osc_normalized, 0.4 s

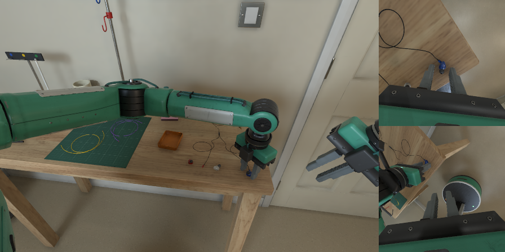R 666 -139 181, -16 44 -88, 9 -88 -46, 18. L 678 21 22, 0 -1 -100, -6 -100 1, 32. Camera 280 -197 513, 48 64 -60, 80 -60 0

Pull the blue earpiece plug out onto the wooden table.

[0.000, 0.000, 0.000, 0.000, 0.000, 0.000, 0.68, 0.004, -0.004, -0.054, 0.000, 0.000, 0.000, 0.42]
